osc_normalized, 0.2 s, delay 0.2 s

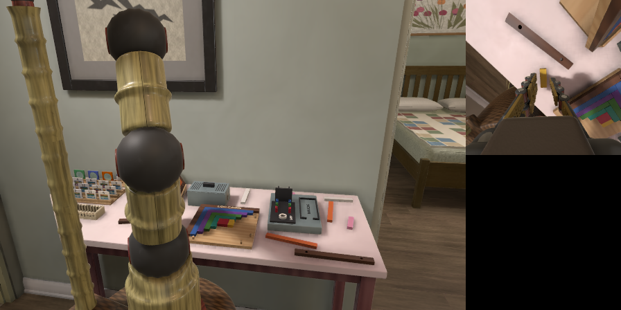R 308 248 52, -1 0 -100, 92 -38 0, 30. Base. Camera -419 -391 596, 85 41 -33, 43 -90 -1

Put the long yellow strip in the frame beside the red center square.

[0.000, -0.002, -0.076, 0.000, 0.000, 0.000, 0.54, 0.000, 0.000, 0.000]
